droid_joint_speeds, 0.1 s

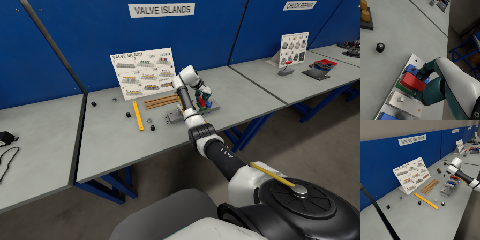R joints 53 7 59 -34 -103 75, 589 -402 90, -1 0 -100, 0 -100 0, 22, tips 16 29 124, 23 67 125, 6 66 125, -10 43 56, -22 42 51. Torso joints 332. Base. Head -23 46. Camera 90 -35 571, 61 -27 -74, -39 -92 2

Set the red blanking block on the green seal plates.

[-0.19, 0.00, 0.21, 0.03, 0.08, -0.02, 0.92, 0.000, 0.000, 0.000, 0.000, 0.000, 0.000, 0.000, 0.000, 0.000, 0.000, 0.000, 0.000, 0.000, 0.000, 0.000, 0.000, 0.000, 0.000, 0.00, 0.00, 0.00]
